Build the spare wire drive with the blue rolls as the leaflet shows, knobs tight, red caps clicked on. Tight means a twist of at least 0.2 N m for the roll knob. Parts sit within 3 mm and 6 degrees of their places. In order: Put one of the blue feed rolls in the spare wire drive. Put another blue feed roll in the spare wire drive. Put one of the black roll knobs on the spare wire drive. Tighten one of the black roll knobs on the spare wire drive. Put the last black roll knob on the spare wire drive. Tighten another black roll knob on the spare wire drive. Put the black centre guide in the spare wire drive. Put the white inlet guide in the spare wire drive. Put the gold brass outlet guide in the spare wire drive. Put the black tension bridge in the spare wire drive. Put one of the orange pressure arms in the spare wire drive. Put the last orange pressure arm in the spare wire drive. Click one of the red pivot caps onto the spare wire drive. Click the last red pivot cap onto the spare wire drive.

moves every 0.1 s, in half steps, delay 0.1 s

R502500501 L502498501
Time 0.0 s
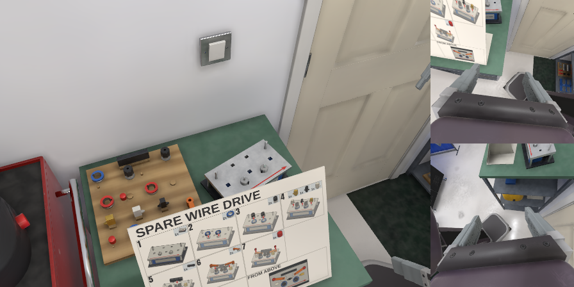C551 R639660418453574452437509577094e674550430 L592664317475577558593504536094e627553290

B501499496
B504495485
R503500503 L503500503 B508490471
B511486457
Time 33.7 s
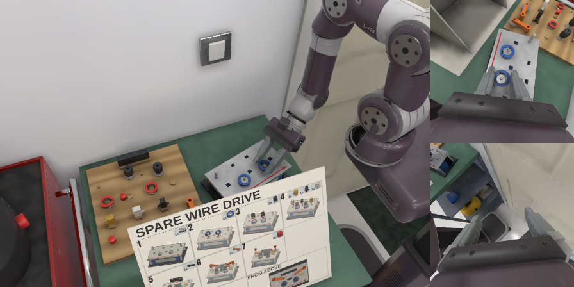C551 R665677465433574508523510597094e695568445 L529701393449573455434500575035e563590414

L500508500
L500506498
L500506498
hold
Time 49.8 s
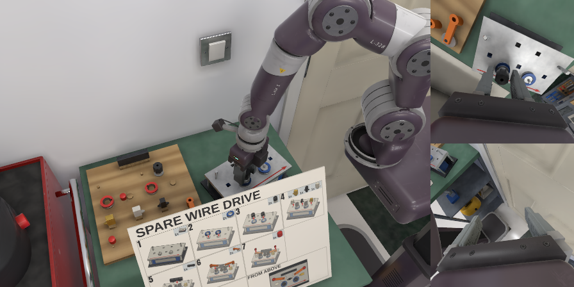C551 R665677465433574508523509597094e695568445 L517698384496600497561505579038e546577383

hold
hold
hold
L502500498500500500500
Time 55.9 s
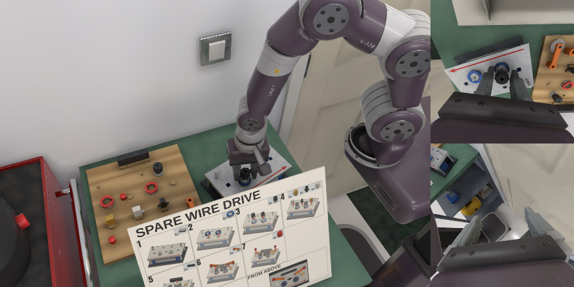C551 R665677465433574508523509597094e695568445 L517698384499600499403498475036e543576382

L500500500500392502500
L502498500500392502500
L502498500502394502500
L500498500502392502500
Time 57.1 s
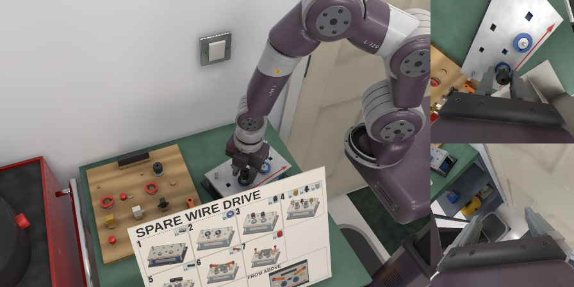C551 R665677465433574508523509597094e695568445 L517698384499600499595501468036e544577382

L502498498500394502500
L500498500500392502500
L500498500500392502500
L500500500500392502500
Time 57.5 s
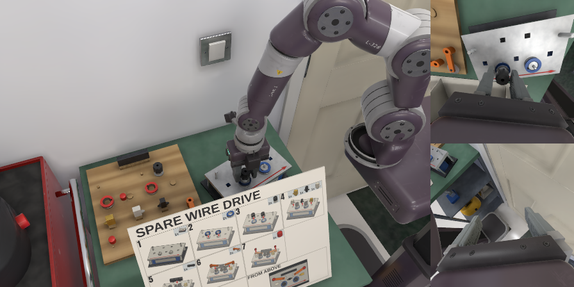C551 R665677465433574508523509597094e695568445 L517698384499600499588502548036e544577382

L500500500500396502500
L502498500500416500500
L502498500500440500464
L502500500500468500500
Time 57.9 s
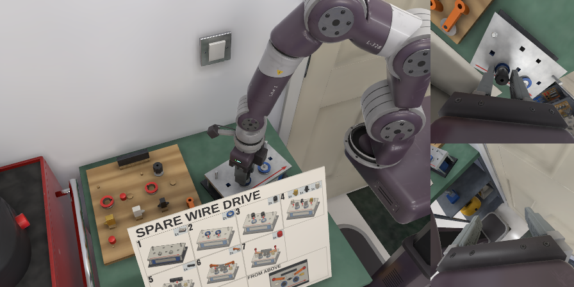C551 R665677465433574508523509597094e695568445 L517698384499600499542502591034e545577382

hold
hold
L502500500500500500500
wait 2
L502500500500528500500
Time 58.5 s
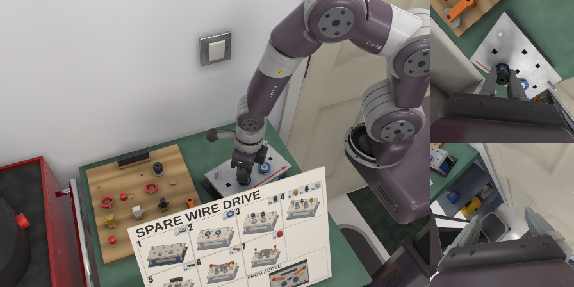C551 R665677465433574508523509597094e695568445 L517698384499600499538501593026e545577382

L502500500500558500500
L502500500500582500500
L500500498500600498500
L500500498500606498500
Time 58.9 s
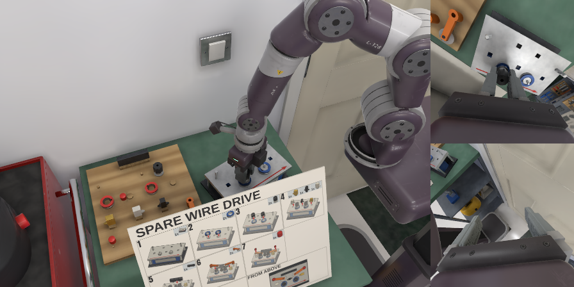C551 R665677465433574508523509597094e695568445 L517698384499600499570502572026e545577382

L500500498498606500500
L500500498498608498500
L500500498498608498500
L498500498500608498500
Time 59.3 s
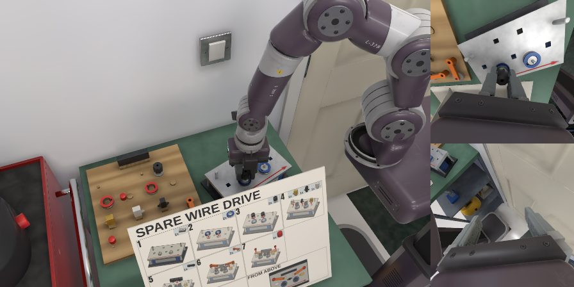C551 R665677465433574508523509597094e695568445 L517698384499600499600501499026e544576382

L498500498498608498500
L498500498498608498500
L498500498498608498500
L496500498498608498500
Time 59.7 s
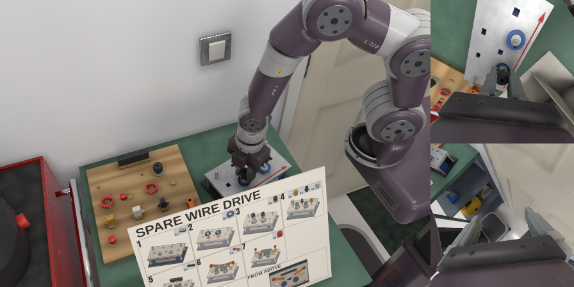C551 R665677465433574508523509597094e695568445 L517698384498600499559500419026e543576382

L496500498498608498500
L496500498498608498500
L496500500498608498500
L496500500498608498500
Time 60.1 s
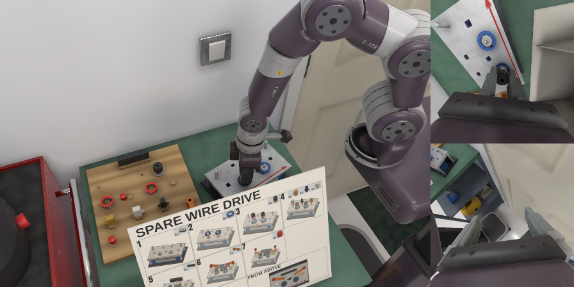C551 R665677465433574508523509597094e695568445 L517698384499600500481500402026e543576382

L496500500498608498500
L496500500498608500500
L496500502498608500500
L496500502498610500500
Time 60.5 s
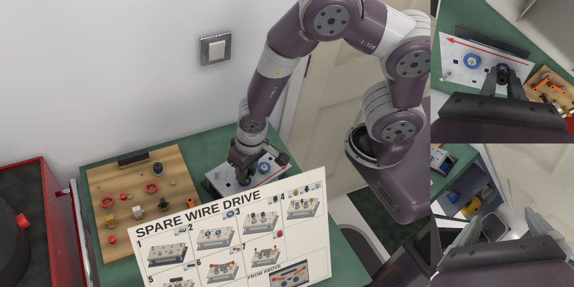C551 R665677465433574508523509597094e695568445 L517698384499600500416499446026e542576382

L496500502498608500500
L498500502498608500500
L498500502498608500500
L498500502498608500500
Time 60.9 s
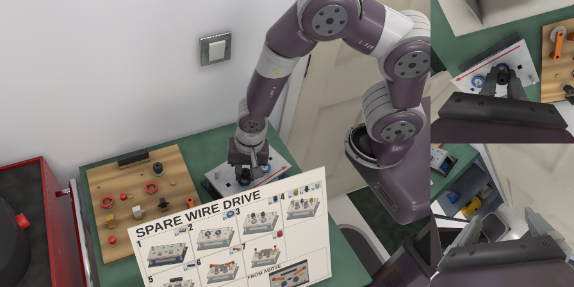C551 R665677465433574509523509597094e695568445 L517698383499600500403499526026e541576382

L500500502498608500500
L500500502498608500500
L500500502498604500500
L500500502498584500500
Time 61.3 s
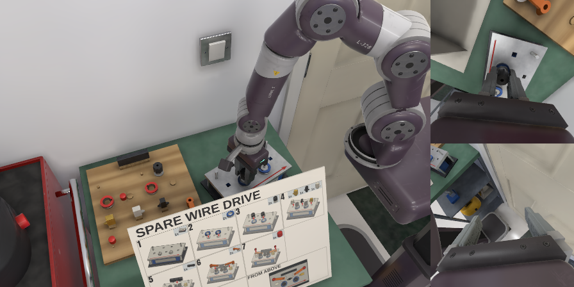C551 R665677465433574508523509597094e695568445 L517698384499600500444499583026e541575382

L500500502498560500510
L502500502498532500500
L500498500498512500500
L500498498
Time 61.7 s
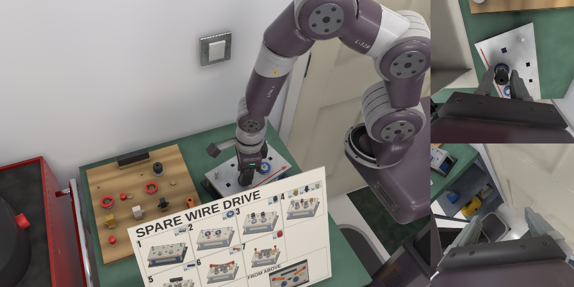C551 R665677465433574508523509597094e695568445 L517699384499600499488500599036e541576382

L500498498500494500500
L502500500500472500500
L502500500500444500500
L500498500500420502500
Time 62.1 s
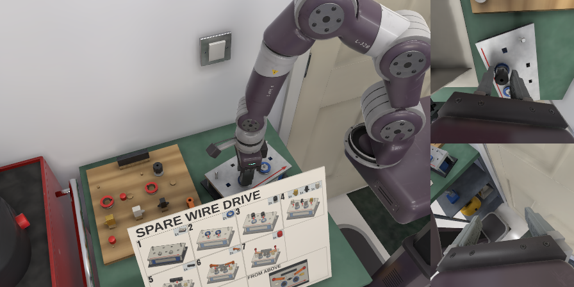C551 R665677465433574508523509597094e695568445 L517699384499600499475501597036e541576382

L500498500500402502500
L500498500500394502500
L500498500500392500500
L502498500500392500500
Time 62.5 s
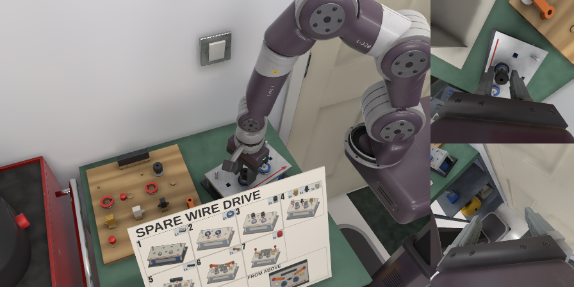C551 R665677465433574508523509597094e695568445 L517698384498600499422499562036e541576382

L502500498500392502500
L500500498500392502500
L500498500500392500500
L502498500500392500500
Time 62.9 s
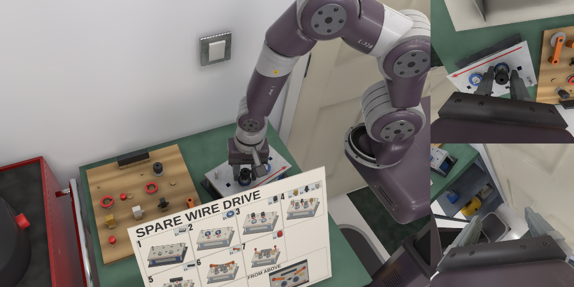C551 R665677465433574508523509597094e695568445 L517699384499600499401498485036e542576382

L500500500500392502500
L500500500500394502500
L500498500500392502500
L502498500502392502500
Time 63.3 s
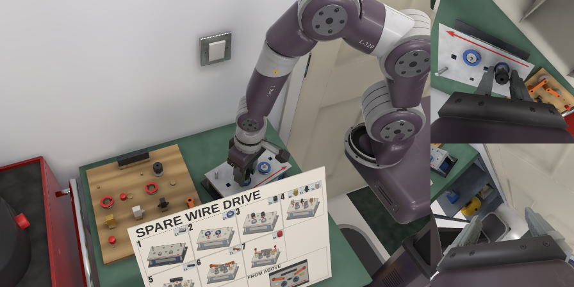C551 R665677465433574508523509597094e695568445 L516699384499600498452498412036e542576382

L502500500502392502500
L500500500500392502500
L500498500500392500500
L500498500502394502500
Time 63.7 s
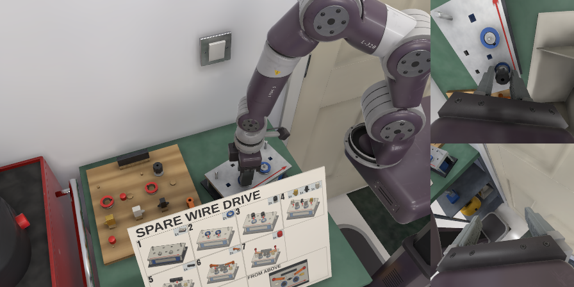C551 R665677465433574508523509597094e695568445 L517699384499600498532499405036e543576382

L502498500500394502500
L502498500500394500500
L500500500500392502500
L500500500500392502500
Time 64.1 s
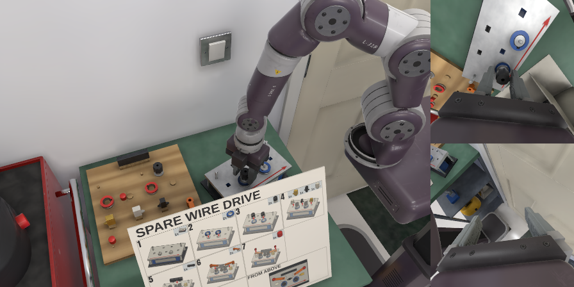C551 R665677465433574508523509597094e695568445 L517698384499600499591500458036e543577382

L502498500502392502500
L502498500502392502500
L500498498500394502500
L500498498500392502500
